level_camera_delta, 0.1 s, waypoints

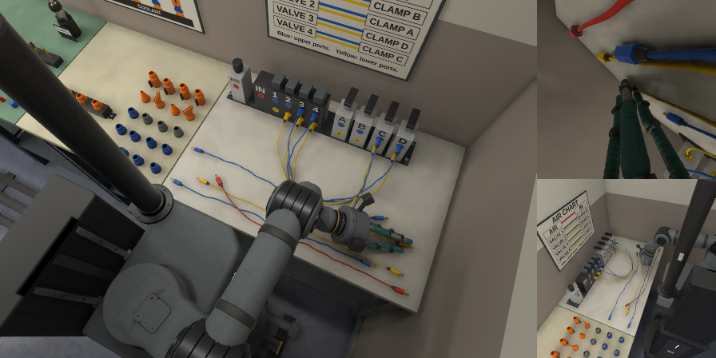R 319 955 235, 89 42 -15, -41 91 7, 27. Base. Camera 979, -4 91 41, 100 5 0

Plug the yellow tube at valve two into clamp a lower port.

R500506500500500500473 B500500500
